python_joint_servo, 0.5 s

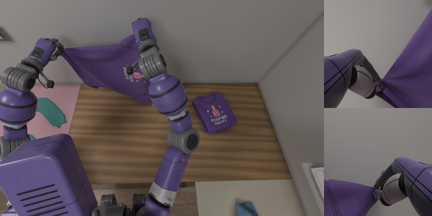R joints 136 29 -49 70 45 -57 11, 745 -169 479, 78 0 -63, 60 30 74, 0, tips 15 48 121, 20 60 126, 4 57 125, -12 51 122. L joints 120 32 -37 81 42 -59 7, 747 193 384, 73 -1 -68, -64 32 -69, 0, tips 16 -47 121, 17 -59 125, 4 -54 124, -12 -52 122. Torso joints 280. Base. Camera 195 -225 903, 46 -3 -89, -2 -100 3
right.servo_j([2.382, 0.509, -0.852, 1.223, 0.782, -0.994, 0.199])
right.gripper.move(0.000)
right.move_thumb(0.015, 0.048, 0.121)
right.move_index(0.020, 0.060, 0.126)
right.move_middle(0.004, 0.057, 0.125)
right.move_ring(-0.012, 0.051, 0.122)
left.servo_j([2.091, 0.566, -0.654, 1.406, 0.724, -1.035, 0.124])
left.gripper.move(0.000)
left.move_thumb(0.016, -0.047, 0.121)
left.move_index(0.017, -0.059, 0.125)
left.move_middle(0.004, -0.054, 0.124)
left.move_ring(-0.012, -0.052, 0.122)
torso.move(0.280)
base.move(0.000, 0.000, 0.000)

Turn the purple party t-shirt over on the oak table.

right.servo_j([2.474, 0.416, -0.834, 1.032, 0.749, -0.915, 0.144])
right.move_thumb(0.019, 0.070, 0.109)
right.move_index(0.020, 0.037, 0.116)
right.move_middle(0.005, 0.047, 0.120)
right.move_ring(-0.012, 0.052, 0.122)
left.servo_j([2.195, 0.494, -0.643, 1.266, 0.692, -0.991, 0.091])
left.move_thumb(0.020, -0.069, 0.109)
left.move_index(0.019, -0.038, 0.116)
left.move_middle(0.005, -0.048, 0.121)
